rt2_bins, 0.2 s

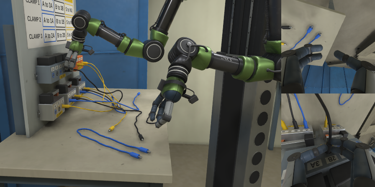R 581 -350 222, 37 23 -90, 27 90 34, 5, tips 0 -9 126, 12 13 131, -12 13 132. L 426 190 134, 37 -13 -92, 34 94 0, 26, tips 0 22 129, 12 -21 131, -12 -21 130. Base. Camera 764 797 405, -41 -88 -25, -91 42 1

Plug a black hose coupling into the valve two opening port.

0 129 128 128 128 128 128 255 128 128 128 128 128 128 128 128 128 129 128 128 128 128 128 202 128 128 128 128 128 128 128 128 128 128 128 128
